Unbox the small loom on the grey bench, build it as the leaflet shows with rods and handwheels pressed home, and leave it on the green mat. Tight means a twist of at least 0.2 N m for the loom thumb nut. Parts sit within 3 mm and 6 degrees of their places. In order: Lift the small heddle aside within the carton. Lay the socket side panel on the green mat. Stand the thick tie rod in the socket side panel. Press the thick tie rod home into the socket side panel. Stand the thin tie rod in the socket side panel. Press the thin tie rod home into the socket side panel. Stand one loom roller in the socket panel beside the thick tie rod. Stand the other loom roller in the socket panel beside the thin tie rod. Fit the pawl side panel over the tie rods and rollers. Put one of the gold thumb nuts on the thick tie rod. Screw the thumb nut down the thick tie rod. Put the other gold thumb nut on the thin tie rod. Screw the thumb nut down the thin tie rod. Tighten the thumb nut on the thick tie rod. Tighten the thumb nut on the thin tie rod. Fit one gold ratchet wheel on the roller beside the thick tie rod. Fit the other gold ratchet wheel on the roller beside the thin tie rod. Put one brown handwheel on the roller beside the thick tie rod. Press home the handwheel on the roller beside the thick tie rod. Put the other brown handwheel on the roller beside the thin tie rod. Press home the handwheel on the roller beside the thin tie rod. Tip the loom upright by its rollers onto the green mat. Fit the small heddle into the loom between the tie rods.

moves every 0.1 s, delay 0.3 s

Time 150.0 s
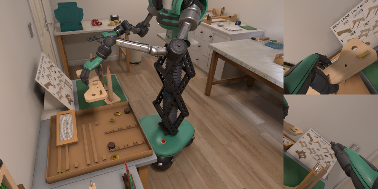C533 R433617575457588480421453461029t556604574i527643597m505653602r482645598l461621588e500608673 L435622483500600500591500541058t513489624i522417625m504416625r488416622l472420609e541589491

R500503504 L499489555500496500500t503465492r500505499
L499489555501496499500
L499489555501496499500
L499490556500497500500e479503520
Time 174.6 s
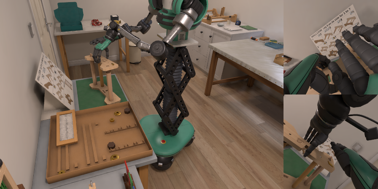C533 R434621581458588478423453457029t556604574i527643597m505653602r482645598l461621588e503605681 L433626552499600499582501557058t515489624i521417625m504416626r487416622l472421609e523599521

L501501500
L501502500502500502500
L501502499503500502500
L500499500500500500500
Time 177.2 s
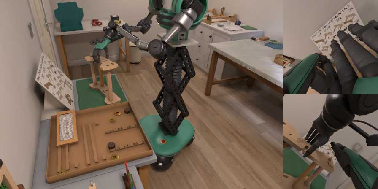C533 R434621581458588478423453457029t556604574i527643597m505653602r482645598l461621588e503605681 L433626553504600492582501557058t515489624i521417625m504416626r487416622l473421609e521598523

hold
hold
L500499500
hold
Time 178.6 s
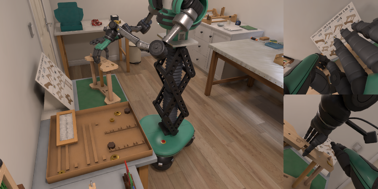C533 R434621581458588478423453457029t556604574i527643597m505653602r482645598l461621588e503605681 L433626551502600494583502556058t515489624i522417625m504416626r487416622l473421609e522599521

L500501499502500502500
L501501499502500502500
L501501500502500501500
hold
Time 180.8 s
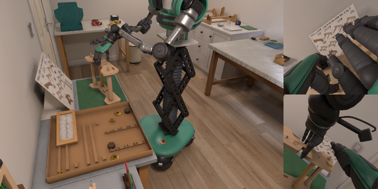C533 R434621581458588478423453457029t556604574i527643597m505653602r482645598l461621588e503605681 L434629551497600500583502556058t515489624i522417625m504416626r489416622l473421609e526601519

Lt500493500i500504500m500502500r500501500
Lt500501500i500499500m500499500r500499500l500499500
L500500500t500501500i500499500m500499500r500499500l500498500
Lt500501500i500498500m500498500r500498500l500497500
Lt500501500i500498500m500497500r500497500l500497500
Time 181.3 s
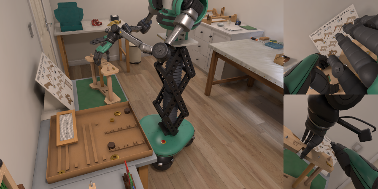C533 R434621581458588478423453457029t556604574i527643597m505653602r482645598l461621588e503605681 L434629551497600500583502556061t515491624i521416625m504415626r489415622l473421609e527601519

L500500500501500500500t500507500i500494500m500494500r500494500l500492500
Lt500509500i500491500m500492500r500491500l500490499
Lt500506500i500494500m500495499r499494500
Lt500501500i500499500m500499499r499499500l500496499
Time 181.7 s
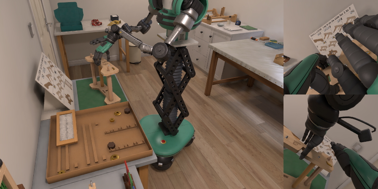C533 R434621581458588478423453457029t556604574i527643597m505653602r482645598l461621588e503605681 L434629551497600500583502556068t515494624i522412625m504411626r489411622l473415609e527601519

Ll500497499
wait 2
L500488500
L500476500
L500465500
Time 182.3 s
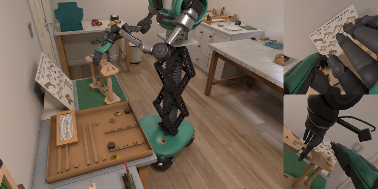C533 R434621581458588478423453457029t556604574i527643597m505653602r482645598l461621588e503605681 L434629551497600501583502556077t515499624i522407625m504407625r488407622l473406607e527601519

L501463500
L500466501
L500474500
L500486500
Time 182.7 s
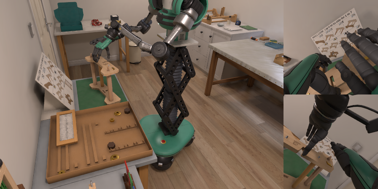C533 R434621581458588478423453457029t556604574i527643597m505653602r482645598l461621588e503605681 L434619551497600501583502556077t515499624i522407625m504407625r488407622l473406607e523599519

hold
hold
hold
hold
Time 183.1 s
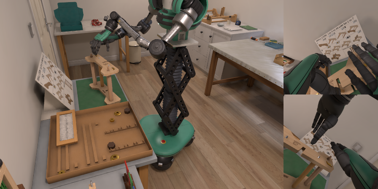C533 R434621581458588478423453457029t556604574i527643597m505653602r482645598l461621588e503605681 L434610551497600501583502556077t515499624i522407625m504407625r488407622l473406607e521597520

B500502498
L500499500 B500507492
B499515483
B499524474
B499533465
B499540457
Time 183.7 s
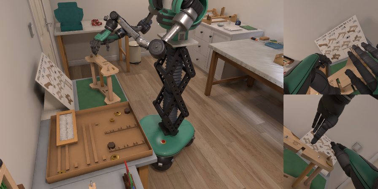C533 R434621581458588478423453458029t556604574i527643597m505653602r482645598l461621588e505605679 L434610552497600501584502555077t515499624i522407625m504407625r488407622l473406607e520597518

B499546450
B500551445
B500555440
B500558437
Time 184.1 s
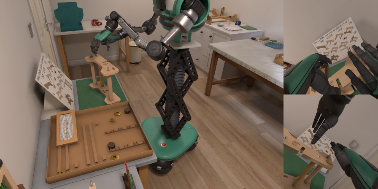C533 R437621580456588483419453466029t556604574i527643597m505653602r482645598l461621588e520605670 L434610551497600501589502546077t515499624i522407625m504407625r488407622l473406607e516597508

B500560435
B500561435
B500560435
B500557438
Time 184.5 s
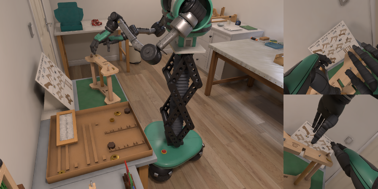C533 R442621579454588490414453480029t556604574i527643597m505653602r482645598l461621588e539605652 L434610551497600502595502530077t515499624i522407625m504407625r488407622l473406607e507597493

B500554441
B500549447
B500544452
B500537460
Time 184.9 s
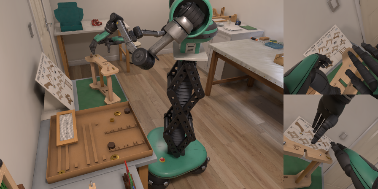C533 R448621575453588499412453496029t556604574i527643597m505653602r482645598l461621588e556605631 L434610549498600502599502512077t515499624i522407625m504407625r488407622l473406607e496597481

B499530468
B499521477
B499513485
hold
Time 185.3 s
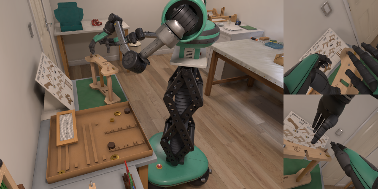C533 R450621573453588505412453507029t556604574i527643597m505653602r482645598l461621588e564605616 L434610548498600503600502499077t515499624i522407625m504407625r488407622l473406607e487597473

hold
hold
hold
hold
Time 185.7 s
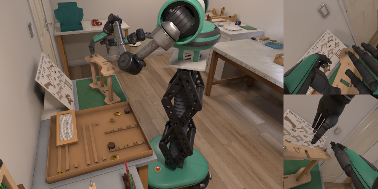C533 R451621572453588507413453510029t556604574i527643597m505653602r482645598l461621588e566605613 L434610549498600503600502496077t515499624i522407625m504407625r488407622l473406607e485597472

hold
hold
hold
hold
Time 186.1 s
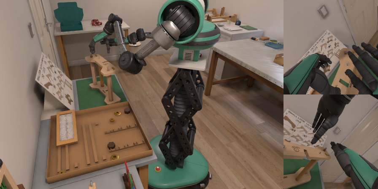C533 R451621573453588507413453511029t556604574i527643597m505653602r482645598l461621588e566605613 L434610549498600502600502496077t515499624i522407625m504407625r488407622l473406607e485597472

hold
Lt500502500i500498500m501499500r500503499
Lt500506500i501493500m501495500r500524495l501512503
Lt500510499i502490499m502490500r501547474l504539497
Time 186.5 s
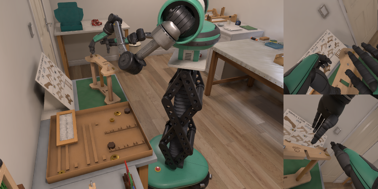C533 R451621573453588507413453511029t556604574i527643597m505653602r482645598l461621588e566605613 L434610549498600502600502496077t515499624i522407625m504407625r488407622l473406607e485597472

Lt500510498m502489500r502544456l507554474
Li501494499m501492500r500525457l505538453
Lr501505473l501514460
Lr501501489l500499479
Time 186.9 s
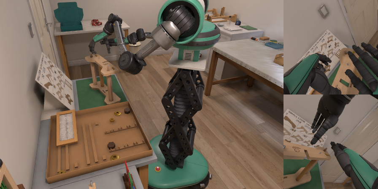C533 R451621573453588507413453510029t556604574i527643597m505653602r482645598l461621588e566605613 L434610549498600503600502496093t515507624i523399625m505400625r490447605l476436608e485597472

Lr501500495l501499495
Ll501500498
Ll500500499
L499499498t500498501i500503501m500503500
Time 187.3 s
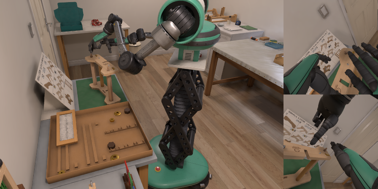C533 R451621573453588507413453510029t556604574i527643597m505653602r482645598l461621588e566605613 L434610549498600502600502496096t515512623i524394624m506394625r490460568l479462562e485597472

L495498489500500501500l500499499
L489496478501499502500t500495502i500505501m500503500
L482494465502498504500t500493502i500502501m500501500
L478493457502498506500t501486502i500504501m500504500r500500498l500500498
L476492452502497507500t500496500i500504500m500505500r499500500l500500499
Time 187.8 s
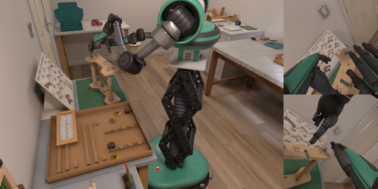C533 R451621573453588507413453511029t556604574i527643597m505653602r482645598l461621588e566605613 L432610546497600502600503496096t515510623i523397625m506397625r490460566l479461560e485597469

L476492451502497507500t500499499m500505500l500500501
L475492451502497507500t500501499i500502499m500505500r500500501l500500501e506496458
L475492451502497507500t500497499i500503499m500505500e507494458
L475491451503497508500t500496500i500504500m500505500
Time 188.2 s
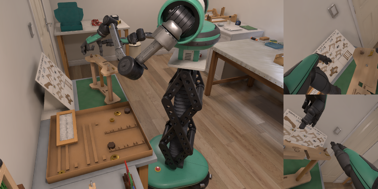C533 R451621573453588507413453510029t556604574i527643597m505653602r482645598l461621588e566605613 L423607529489599506599511500083t515500625i523403626m506401625r490460566l479461559e487598453

L476492450503497508500t500495500i500506500m500505500
L477493449502497508500t500496500i500506500m500505500
L479494448502497507500t500495500i500505500m500505500
L482494448502497507500t500495500i500505500m501505500
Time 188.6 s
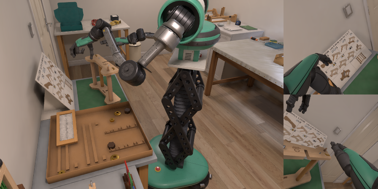C533 R451621573453588507413453511029t556604574i527643597m505653602r482645598l461621588e566606613 L412604509479597509598521504076t515498624i523407625m506408625r490460566l478461560e490595437

L485495447503497507500t500494500m500503500r500500499e521486462
L487497446503497508500t501483499i500509500m500508499r500500497l501500498
L489498445502497508500t500496500i500505500m500505500r500499500l501500500
L492500445502497507500t500498500i500505500m500505500r500500501
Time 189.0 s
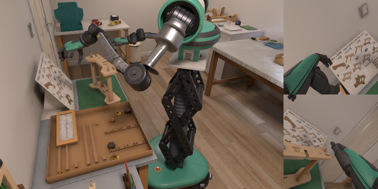C533 R451621573453588507413453510029t556604574i527643597m505653602r482645598l461621588e566605613 L404601488469594511595531509063t515492624i523414625m506414625r490460566l478461560e498591422

L493500444502497506500t500497500i500503500r500500501
L494501444501497504500t501484498i500508500m500507499r500500498l500500498
L493500445500497501500t499497500i500504500m500504500r500500501l499500500e518479479
L493501445499497496500t499500500i500504500m500504500r500500501l500500501
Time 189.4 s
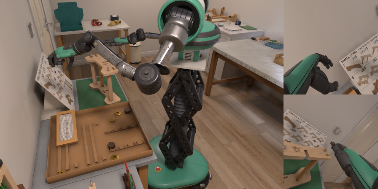C533 R451621573453588507413453510029t556604574i527643597m505653602r482645598l461621588e566605613 L399600465458590513591540514049t516484624i523421625m506420625r490460566l479461560e509585409

L493503445499497493500t499503501i500503500m500504501l500500501
L496508446499497492500
L499514447498497492500t501492499i500504499m500503499r500500499l500500499
L503521449498497492500t500499500i501500500m500501500r499500500l501500500
